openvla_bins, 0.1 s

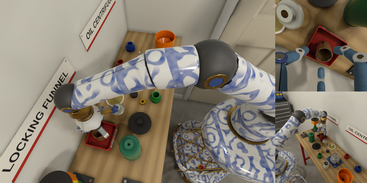R -157 142 585, 5 50 87, -23 85 -48, 63, tips 0 -39 147, 34 20 147, -34 20 147. Base. Camera 665, -6 -50 -86

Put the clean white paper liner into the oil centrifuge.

139 114 129 129 136 142 113 128 128 128 128 128 128 128 128 128 128 128 128
